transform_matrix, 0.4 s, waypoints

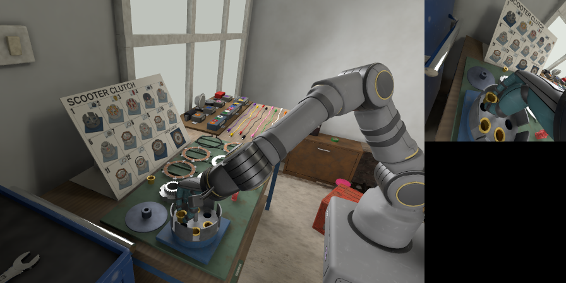R 500 284 900, 15 17 -97, 86 -52 5, 7, tips 13 26 104, 13 53 105, 6 38 52. Base. Camera 303 620 1279, 35 -82 -45, -90 -42 7
matrix: 0.494 0.856 0.153 0.500 0.841 -0.515 0.166 0.284 0.221 0.047 -0.974 0.900; gripper: 0.007; thumb: 0.013 0.026 0.104; index: 0.013 0.053 0.105; middle: 0.006 0.038 0.052
base: 0.000 0.000 0.000

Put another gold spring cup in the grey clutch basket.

matrix: 0.492 0.857 0.153 0.500 0.842 -0.514 0.167 0.284 0.222 0.047 -0.974 0.890; gripper: 0.000; thumb: 0.014 0.036 0.101; index: 0.014 0.043 0.102
